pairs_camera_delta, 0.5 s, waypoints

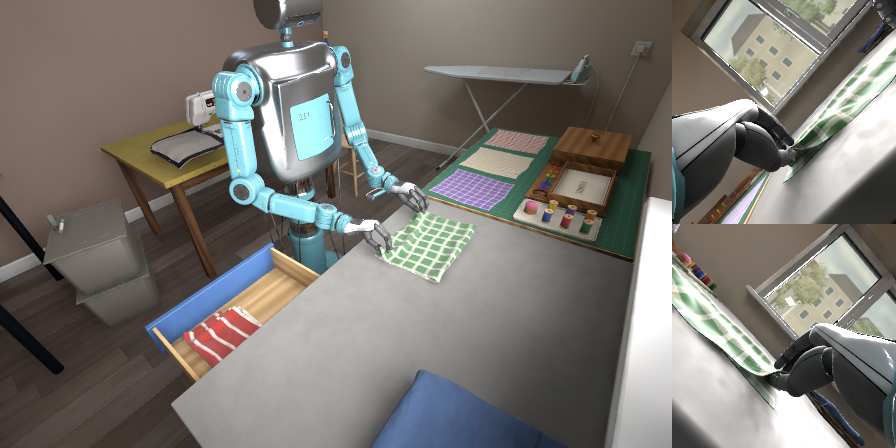R 153 77 992, 61 79 2, 57 -43 -70, 9, tips 16 36 124, 21 60 125, 4 60 125. L 307 -53 1155, 61 79 2, -40 29 87, 7, tips 15 -37 124, 21 -58 125, 4 -59 126. Base. Camera 1461, -7 -81 -58

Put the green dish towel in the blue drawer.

R: position x=+3 y=-3 z=-4 rotation rx=+0.0 ry=+0.0 rz=+0.0 grip=+22 thumb thumb_x=-1 thumb_y=-12 thumb_z=+1 index index_x=+0 index_y=+11 index_z=+0 middle middle_x=+0 middle_y=+11 middle_z=+0 | L: position x=+2 y=-2 z=-5 rotation rx=-0.5 ry=+0.0 rz=+0.0 grip=+22 thumb thumb_x=+0 thumb_y=+13 thumb_z=+0 index index_x=+0 index_y=-12 index_z=+0 middle middle_x=+0 middle_y=-11 middle_z=+0 | base forward=+0 left=+0 turn_left=+0.0
